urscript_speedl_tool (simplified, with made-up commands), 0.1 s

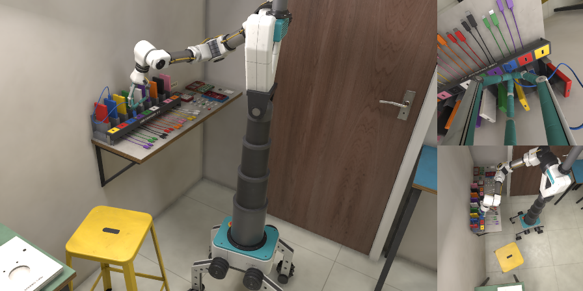R -368 770 1594, -27 95 14, -96 -26 -10, 0, tips 0 -1 199, 5 4 201, -5 4 201. Base. Camera 1737, 2 52 85, 100 -4 0

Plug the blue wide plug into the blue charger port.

speedl(in_tool([-0.006, 0.001, -0.006, 0.10, 0.02, -1.21]), a=5)
rq_move(197)
set_thumb([0.000, 0.000, 0.000])
set_index([0.000, 0.000, 0.000])
set_middle([0.000, 0.000, 0.000])
set_base([0.000, 0.000, 0.00])
